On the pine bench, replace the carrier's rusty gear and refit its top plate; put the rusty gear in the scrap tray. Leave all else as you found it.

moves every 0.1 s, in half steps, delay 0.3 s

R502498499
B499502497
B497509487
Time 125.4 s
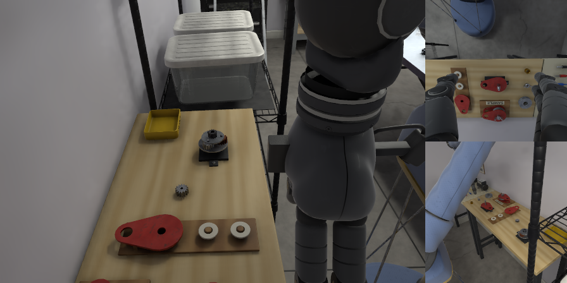C537 R522579299500600500493500400152t500408677i515590678m485590678e531470407

B494518474
B492526462
B489534451
B487541441
B486546433
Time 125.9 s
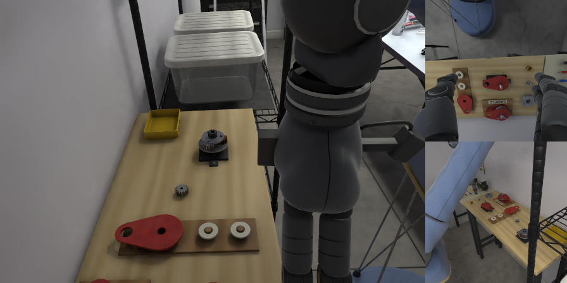C537 R519579301500600499487499401152t500408677i515590678m485590678e534470408

B486551427
B485553424
B484555422
B484554422
B485551426
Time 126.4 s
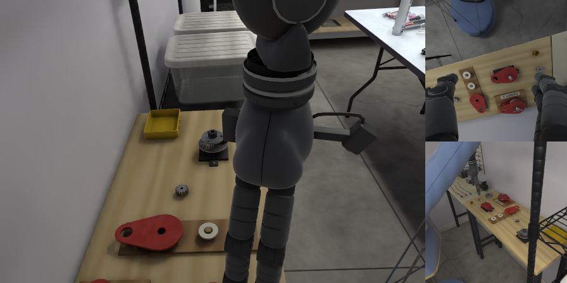C537 R511579309500600499465499406152t500408677i515590678m485590678e549470410

B486548431
B487542439
B489536449
B491529459
B494520472
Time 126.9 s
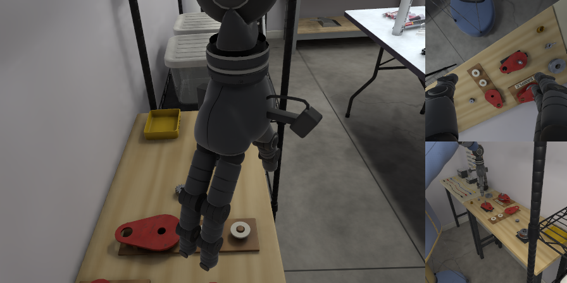C537 R503579320500600499441500419152t500408677i515590678m485590678e568471408

B496510484
hold
hold
hold
hold
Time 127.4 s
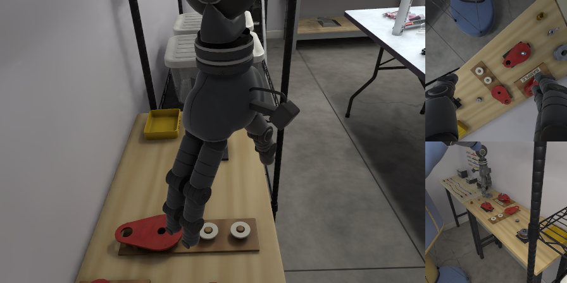C537 R501579325500600500432500427152t500408677i515590678m485590678e576471405

hold
R501500512t500508500i500492500m500492500
R500504532500498500500t500512500i500488500m500488500
R496508558500496500500t500511500i500489500m500489500
R494512579500496500500t500509499i500490499m500490499
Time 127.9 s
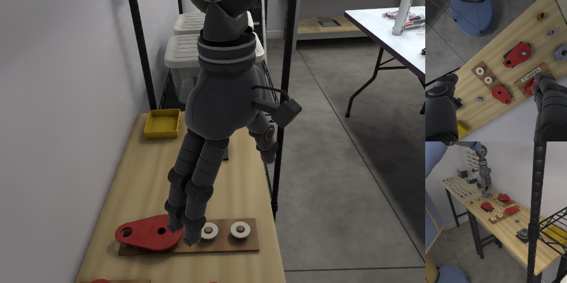C537 R502579326500600500432500426152t500408677i515590678m485590678e577470405

R493514599500494500500t500507499i500489499m500489499e528508558
R492516612500494500500t500506500i500489500m500489500e534506559
R493516617500494500500t500506500i500488500m500488500
R491516618503494501500t500507500i500488500m500488500
R489516619503494501500t500508500i500488500m500488500
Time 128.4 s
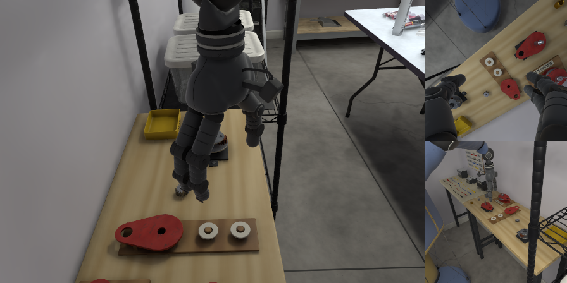C537 R500582346500600499435499424123t500425676i515570678m485570678e582472416

R490516616503492501500t500508500i500488500m500488500e530510547
R492518619503492501500t500509500i500488500m500488500e531510545
R491518618503494501500t500509500i500488500m500488500e528512541
R489516619500494500500t500509500i500488500m500488500e524514539
R490518616500494500500t500509500i500488500m500488500e519514535
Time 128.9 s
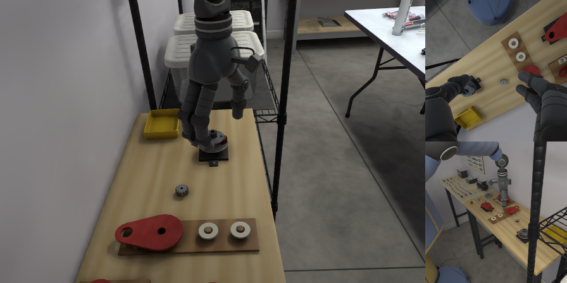C537 R498587378500600499440500420095t500436677i515553678m485553678e591475431

R490526613503494501500t500510500i500488500m500488500
R492538605503492501500t500511500i500488500m500488500
R493554578503492501500t500512500i500488500m500488500
R496564547503494501500t500512500i500495500m500495500
R498558518503496501500t500512500i500495500m500495500e486532515
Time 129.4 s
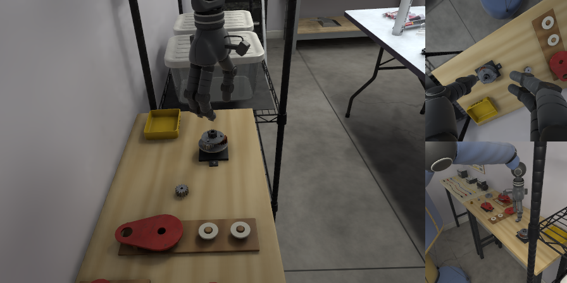C537 R495594410500600499445499416063t500450677i515535678m485535678e598478442

R498538504t500512500e490520507
R501516497t500505500i500499500m500499500
Rt500506498i500493498m500493498
R501498497t500504500i500499500m500499500
Rt500507498i500496499m500496499
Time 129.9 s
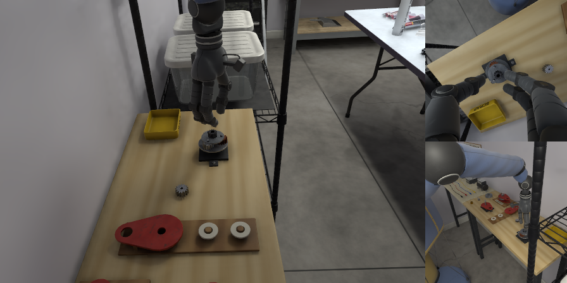C537 R494607420500600500449500414035t500468677i515526678m485526678e597486447

Rt500515496i500491497m500491497
Rt500501500i500499500m500499500
Rt500497502i500504501m500504501
hold
hold
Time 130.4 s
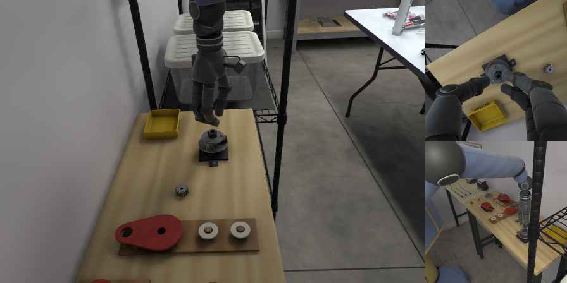C537 R495608420500600500449500414016t500480674i515518676m485518676e596486447

hold
R499496496
R501494494
hold
hold
hold
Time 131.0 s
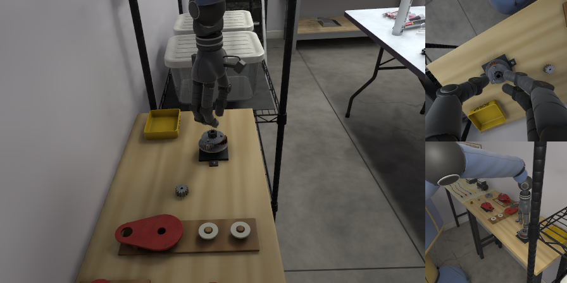C537 R494608420500600500449500414027t500474677i515524678m485524678e596486447

R498514497500498500500
R495530496500496500500
R495542496500496500500
R498544497
R499540496
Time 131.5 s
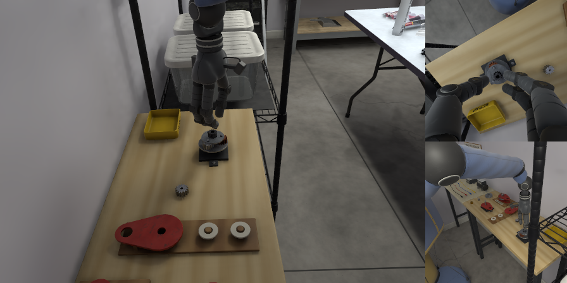C537 R494609420500600500450500414027t500474677i515524678m485524678e596486447

R501526497
R501512497
hold
Rm500501501
Ri500501501
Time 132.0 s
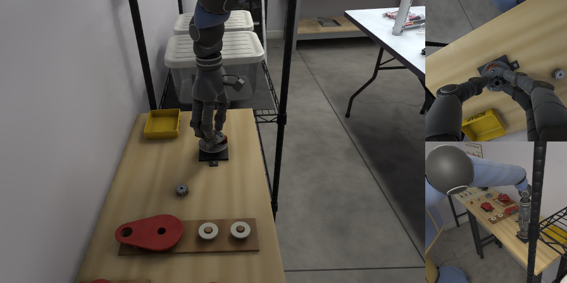C537 R494619420500600500451500413027t500474677i515524678m485524678e593493449

hold
R501502497
R499506496e493504497
Rm500502501
R501506497
Ri500502501
hold
Ri500503501m500504501
